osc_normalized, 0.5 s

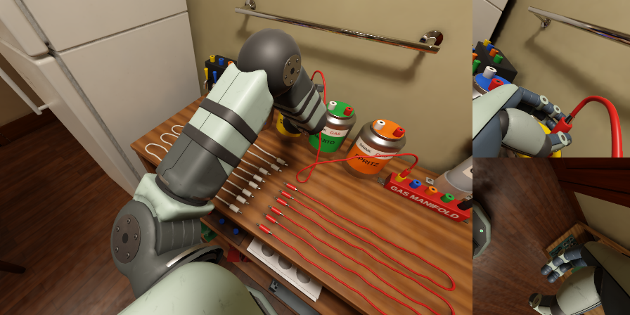R 108 -430 252, -48 69 -53, -21 -68 -70, 26, tips 13 20 104, 20 58 105, 5 59 105, -8 34 56. L 662 383 236, 99 1 -11, 0 -100 -4, 10, tips 12 -25 105, 21 -47 106, 5 -47 105, -8 -36 47. Base. Head 52 50. Camera 101 59 583, 40 50 -77, 78 -62 0

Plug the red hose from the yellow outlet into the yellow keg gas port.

[-0.002, 0.001, 0.001, 0.000, 0.000, 0.000, 0.36, 0.000, 0.000, 0.000, 0.000, 0.000, 0.000, 0.000, 0.000, 0.000, 0.000, 0.000, 0.000, -0.014, -0.004, -0.029, 0.000, 0.000, 0.000, 1.00, 0.000, 0.000, 0.000, 0.000, 0.000, 0.000, 0.000, 0.000, 0.000, 0.000, 0.000, 0.000, 0.000, 0.000, 0.000, 0.000, 0.000]
